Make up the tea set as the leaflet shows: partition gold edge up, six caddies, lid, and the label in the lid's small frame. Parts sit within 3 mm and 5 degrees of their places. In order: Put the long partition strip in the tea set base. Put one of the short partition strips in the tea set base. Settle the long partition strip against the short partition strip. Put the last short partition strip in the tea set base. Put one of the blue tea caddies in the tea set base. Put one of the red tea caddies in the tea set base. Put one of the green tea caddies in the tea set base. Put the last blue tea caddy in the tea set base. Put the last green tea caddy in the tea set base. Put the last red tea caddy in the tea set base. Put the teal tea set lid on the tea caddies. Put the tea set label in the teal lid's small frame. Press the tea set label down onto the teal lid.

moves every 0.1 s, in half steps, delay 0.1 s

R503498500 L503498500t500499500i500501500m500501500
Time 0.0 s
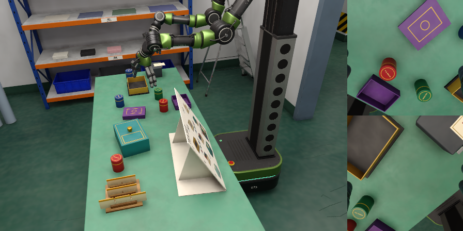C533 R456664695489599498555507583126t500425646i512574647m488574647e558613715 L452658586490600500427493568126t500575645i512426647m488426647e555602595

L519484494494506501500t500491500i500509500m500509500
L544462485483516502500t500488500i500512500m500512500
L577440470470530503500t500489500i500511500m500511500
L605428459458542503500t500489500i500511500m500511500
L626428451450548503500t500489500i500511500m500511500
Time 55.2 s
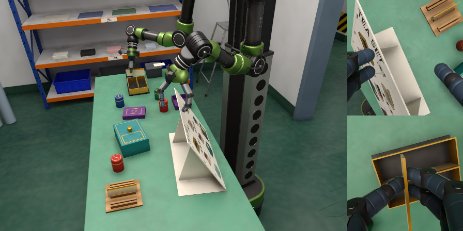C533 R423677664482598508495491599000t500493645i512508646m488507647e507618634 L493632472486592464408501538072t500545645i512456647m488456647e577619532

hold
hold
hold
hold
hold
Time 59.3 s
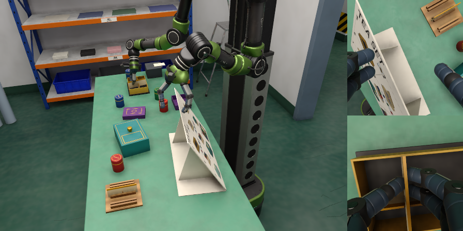C533 R423700665482598506478490597000t500493645i512508646m488507646e500616638 L494632471486593465408501538072t500545645i512456647m488456647e577619532

R506530499
hold
hold
hold
Rt500510495i500492497m500490496
Rt500503499i500497499m500497499
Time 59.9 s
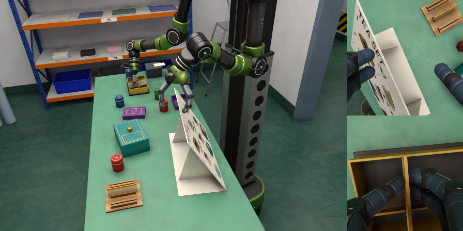C533 R423702665482598506478490597000t500494644i512508646m488507646e499616638 L494632471486593465408500538072t500545645i512456647m488456647e577619532

Rt500499500i500501500m500501500
R504512501t500498501i500502500m500501500
Rt500497500i500502500m500502500
Rt500496500i500504500m500504500
Rt500488500i500509500m500511499
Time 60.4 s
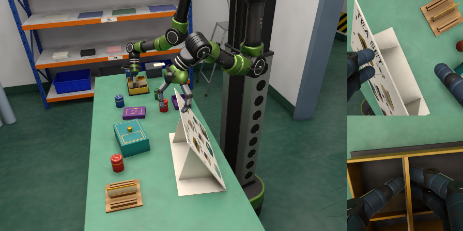C533 R423704665483598506478490597002t500491645i512511646m488510647e499616639 L493632471486593465408501538072t500545645i512456647m488456647e577619532

Rt500489501m500509500
hold
hold
R502496501
R502476501499502502500
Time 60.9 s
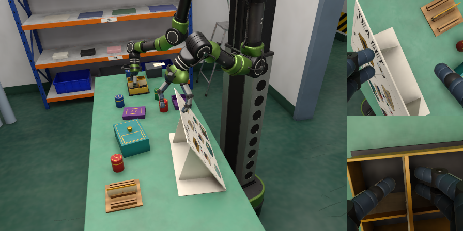C533 R424704665483598506478490597023t500479645i512519646m488519647e499616639 L493632471486593465408501538072t500545645i512456647m488456647e577619532

R504456501
R519450504499504502500
R538458509
R555472513
R568488516
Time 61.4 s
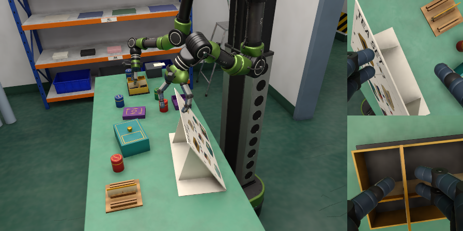C533 R427697666482598506480491598024t500479645i512520646m488519647e503617637 L493632471486593465408501538072t500545645i512456647m488456647e577619532

R566500514
R560510512
R540510507
hold
hold
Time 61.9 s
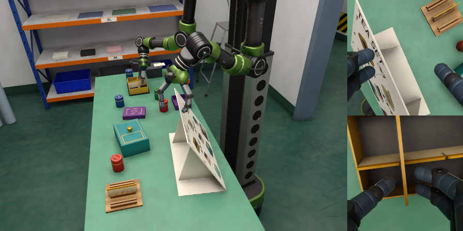C533 R438697669482598505480491598024t500479645i512520646m488519647e511619633 L493632471486593465408501538072t500545645i512456647m488456647e577619532

hold
hold
R506508502502500501500
R508518503
R506524502500500503500
R500522500
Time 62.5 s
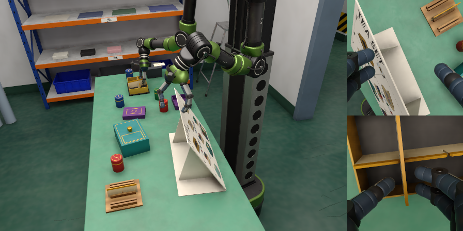C533 R439699669482598506480490598024t500479645i512520646m488519647e512619632 L493632471486593465408501538072t500545645i512456647m488456647e577619532

R494516498
R492508497
R491502496
R491500496
R490500497
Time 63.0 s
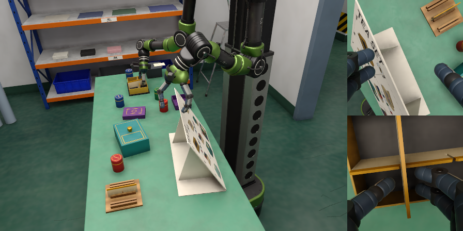C533 R438702669481598506480490598024t500479645i512520646m488519647e510619633 L493632471486593465408501538072t500545645i512456647m488456647e577619532

R491498498
R493498500
hold
hold
R503498500
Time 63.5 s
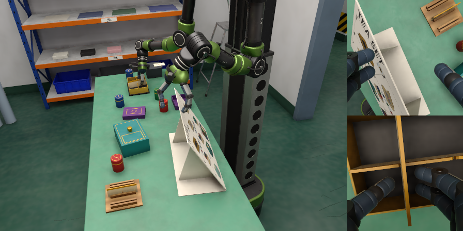C533 R435702668481598506480490598024t500479645i512520646m488519647e509618634 L493632471486593465408501538072t500545645i512456647m488456647e577619532

hold
hold
hold
R504490501502502497500
R506482499503502492500
R504474498505502486500
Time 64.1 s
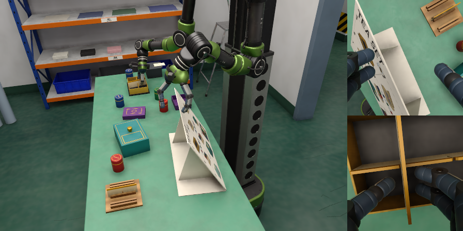C533 R436702668481598506481490598024t500479645i512520646m488519647e509619634 L493632471486593465408501538072t500545645i512456647m488456647e577619532

R500472497508502483500
hold
R500488500503502492500
hold
hold
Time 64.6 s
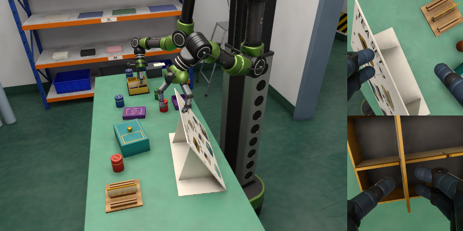C533 R436698668490599510481488597024t500479645i512520646m488519647e508618634 L493632471486593465408501538072t500545645i512456647m488456647e577619532

hold
Rt500504500i500497500m500495500
Rt500505500i500496500
Rt500505500i500496500m500494500
Rt500505500i500496500m500494500
Rt500505500i500496500m500494500
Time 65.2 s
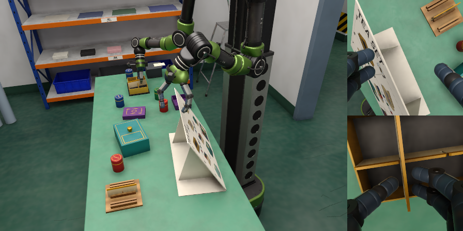C533 R436697668491599510481488598015t500484645i512516646m488515647e508618634 L493632471486593465408501538072t500545645i512456647m488456647e577619532

Rt500505500i500496500m500494500
Rt500505500i500496500m500494499
Rt500505500i500496500m500494499
Rt500505500i500496500m500499500
Rt500499500i500496501
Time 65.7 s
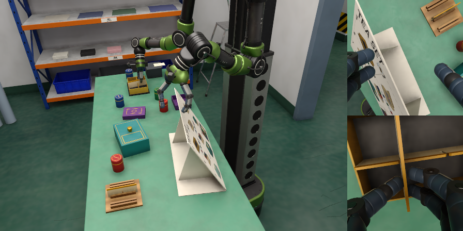C533 R436697668491599510481488598002t500490646i512511646m488508647e508618634 L493632471486593465408501538072t500545645i512456647m488456647e577619532

Rt500499499i500496500
Rt500503499i500499500m500498499
Rt500509497i500497498m500494498
Rt500514494i500493496m500490496
Rt500516492i500489495m500487494
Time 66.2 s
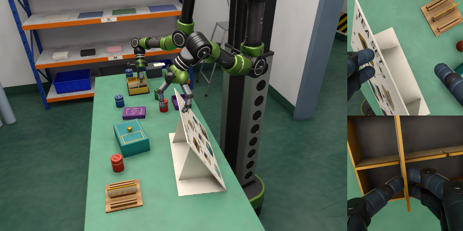C533 R436697668491599510481488598000t500491646i512508647m488508647e508618634 L493632471486593465408501538072t500545645i512456647m488456647e577619532

R502500501500500503500i500489495
R504502501498498506500m500487494
R506504502497498508500t500514493
R506506502496498509500
R507510500496500509500
R507512500497500510500
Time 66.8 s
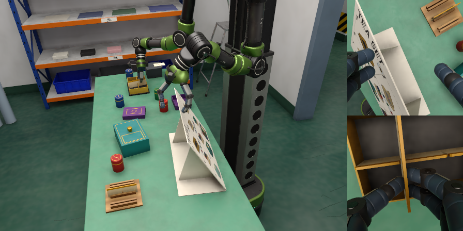C533 R436698668487599509481489597000t500493645i512508646m488507647e509618634 L493632471486593465408501538072t500545645i512456647m488456647e577619532

R507516500497500508500
R507520500498500506500
R507524500498500503500
R507530500
R506536502
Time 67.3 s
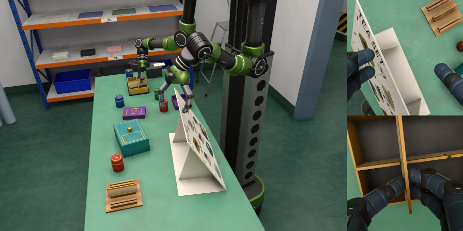C533 R436698668481598507481489598000t500494644i512508646m488508647e511619633 L494632471486593465408500538072t500545645i512456647m488456647e577619532

R506536502498500499500
R505530504
hold
hold
hold
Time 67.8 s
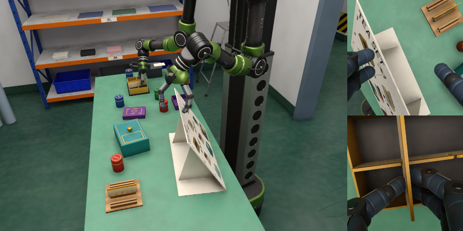C533 R436702668480598507481489598000t500494643i512509646m488508647e510619634 L494632471486593465408500538072t500545645i512456647m488456647e577619532

hold
Rt500510496i500491496m500490496
Rt500503499i500497499m500496499
Rt500499500i500501500m500501500
R503512502t500498500i500502500m500502500
Rt500497500i500503500m500503500
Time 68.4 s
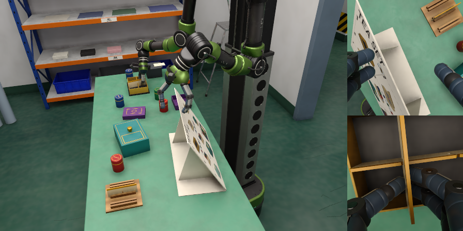C533 R437703668481598507481489598000t500493644i512509646m488509647e510619634 L494632471486593465408501538072t500545645i512456647m488456647e577619532

Rt500497500i500504500m500504500
Rt500489500i500508500m500509499
Rt500489501
Rt500493501i500505500
hold
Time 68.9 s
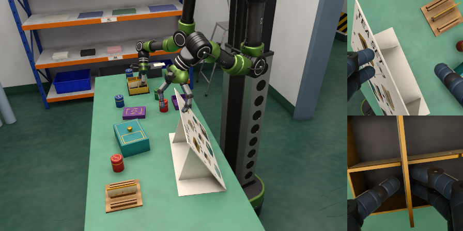C533 R437704668481598506481490598017t500483644i512517646m488517646e510619634 L493632471486593465408501538072t500545645i512456647m488456647e577619532

R500494500
R500464500500510500500
R500434500500518500500
R500416500498526499500
R500420503498532499500t500499500
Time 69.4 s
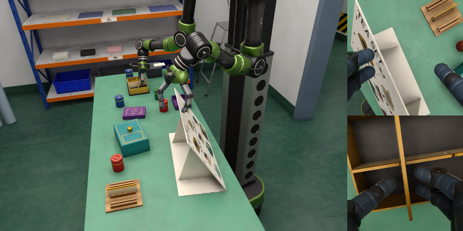C533 R436701668481598507483490598022t500480645i512519646m488519646e511619633 L493632471486593465408501538072t500545645i512456647m488456647e577619532

R496442505498538499500
R495468506498542499500
R491488508500546500500
R492496511500546500500
R492498511500548500500
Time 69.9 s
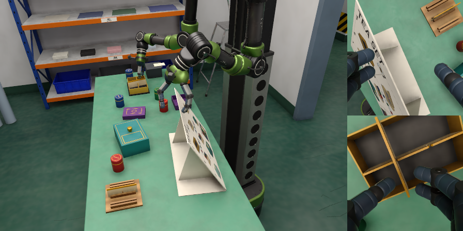C533 R435689669485598511511491599023t500479645i512519646m488519646e515619630 L493632471486593465408501538072t500545645i512456647m488456647e577619532

R492498511500548500500
R492498511500548503500
R490500510500546503500
R490500510500546503500
R489500512500548500500
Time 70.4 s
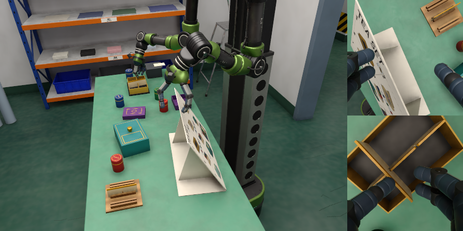C533 R433689672489598515541491591023t500479645i512519646m488519646e516619629 L493632471486593465408501538072t500545645i512456647m488456647e577619532

R489498512500548500500
R489498512500548500500
R489498512502546501500
R489500512502546501500
R492500511502548501500
